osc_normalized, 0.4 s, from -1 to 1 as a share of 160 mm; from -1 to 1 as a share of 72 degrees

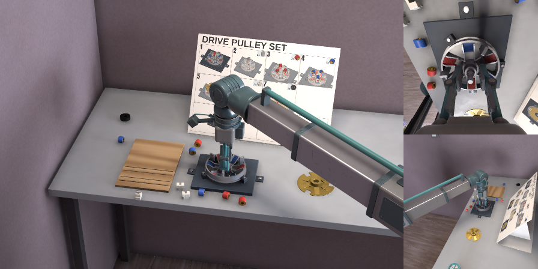R 696 -476 51, 0 0 -100, 0 -100 0, 30. Base. Camera 457 972 1185, 17 -80 -58, -98 -20 0

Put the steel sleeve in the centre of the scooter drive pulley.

[-0.004, 0.005, 0.096, 0.000, 0.000, 0.004, 0.37, 0.000, 0.000, 0.000]
